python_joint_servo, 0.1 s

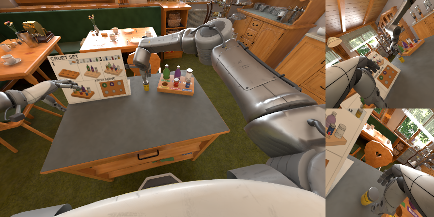R joints 96 24 -100 58 -108 56 -105, 782 2 905, 2 -1 -100, 99 -17 2, 62, tips 12 12 134, 25 90 136, 6 90 136, -11 91 132. L joints 4 92 -17 111 -58 18 141, 555 360 1004, 35 -24 -90, -75 51 -43, 104, tips 9 10 133, 25 -113 134, 6 -113 135, -11 -113 131. Torso joints 691. Base. Camera 130 -10 1383, 61 -11 -79, -17 -99 0
right.servo_j([1.670, 0.420, -1.741, 1.007, -1.882, 0.981, -1.836])
right.gripper.move(0.062)
right.move_thumb(0.012, 0.012, 0.134)
right.move_index(0.025, 0.090, 0.136)
right.move_middle(0.006, 0.090, 0.136)
right.move_ring(-0.011, 0.091, 0.132)
left.servo_j([0.076, 1.606, -0.305, 1.941, -1.017, 0.316, 2.461])
left.gripper.move(0.104)
left.move_thumb(0.009, 0.010, 0.133)
left.move_index(0.025, -0.113, 0.134)
left.move_middle(0.006, -0.113, 0.135)
left.move_ring(-0.011, -0.113, 0.131)
torso.move(0.691)
base.move(0.000, 0.000, 0.000)

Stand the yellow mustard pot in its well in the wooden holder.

right.servo_j([1.652, 0.401, -1.746, 0.984, -1.896, 0.966, -1.827])
right.move_index(0.025, 0.089, 0.136)
right.move_middle(0.006, 0.089, 0.136)
left.servo_j([0.075, 1.605, -0.303, 1.941, -1.016, 0.317, 2.459])
left.move_thumb(0.009, 0.011, 0.133)
left.move_index(0.025, -0.114, 0.134)
left.move_ring(-0.011, -0.114, 0.131)
